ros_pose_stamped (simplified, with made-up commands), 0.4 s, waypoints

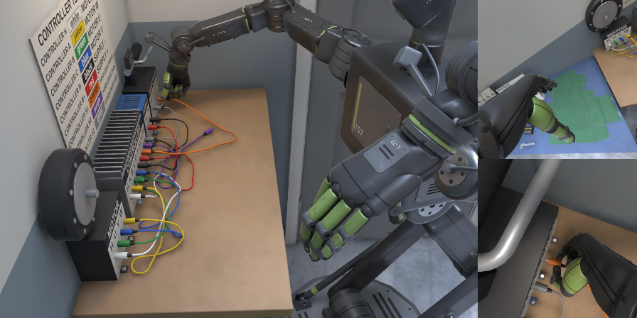R 481 -579 904, 48 39 -79, -27 -79 -55, 2, tips 17 34 106, 18 57 108, 7 45 63, -10 43 56, -22 42 51. L 328 333 1233, 0 0 -100, -100 0 0, 96, tips 15 12 123, 21 -106 124, 4 -106 125, -13 -107 122, -28 -104 102. Base. Camera 548 653 1634, -19 -76 -63, -97 26 -2
right_pose: {position: {x: 0.4806, y: -0.5789, z: 0.9040}, orientation: {x: -0.925, y: 0.199, z: -0.204, w: 0.253}}
right_gripper: {position: 0.0015}
right_thumb: {thumb_x: 0.0169, thumb_y: 0.0344, thumb_z: 0.1059}
right_index: {index_x: 0.0184, index_y: 0.0567, index_z: 0.1077}
right_middle: {middle_x: 0.0066, middle_y: 0.0451, middle_z: 0.0626}
right_ring: {ring_x: -0.0098, ring_y: 0.0434, ring_z: 0.0558}
right_little: {little_x: -0.0218, little_y: 0.0419, little_z: 0.0505}
left_pose: {position: {x: 0.3279, y: 0.3328, z: 1.2326}, orientation: {x: 0.707, y: -0.707, z: 0.001, w: 0.001}}
left_gripper: {position: 0.0960}
left_thumb: {thumb_x: 0.0150, thumb_y: 0.0120, thumb_z: 0.1231}
left_index: {index_x: 0.0211, index_y: -0.1057, index_z: 0.1242}
left_middle: {middle_x: 0.0040, middle_y: -0.1062, middle_z: 0.1253}
left_ring: {ring_x: -0.0125, ring_y: -0.1069, ring_z: 0.1215}
left_little: {little_x: -0.0282, little_y: -0.1044, little_z: 0.1022}
base: {forward: 0.0000, left: 0.0000, turn_left: 0.000}

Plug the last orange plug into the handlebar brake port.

right_pose: {position: {x: 0.4839, y: -0.5797, z: 0.9044}, orientation: {x: -0.925, y: 0.200, z: -0.203, w: 0.253}}
right_gripper: {position: 0.0001}
right_thumb: {thumb_x: 0.0209, thumb_y: 0.0539, thumb_z: 0.0944}
right_index: {index_x: 0.0224, index_y: 0.0381, index_z: 0.0952}
right_middle: {middle_x: 0.0066, middle_y: 0.0451, middle_z: 0.0622}
right_ring: {ring_x: -0.0101, ring_y: 0.0430, ring_z: 0.0554}
right_little: {little_x: -0.0211, little_y: 0.0411, little_z: 0.0514}
left_pose: {position: {x: 0.3279, y: 0.3327, z: 1.2327}, orientation: {x: 0.707, y: -0.707, z: 0.001, w: 0.001}}
left_thumb: {thumb_x: 0.0150, thumb_y: 0.0119, thumb_z: 0.1231}
base: {forward: 0.0003, left: 0.0006, turn_left: 0.000}
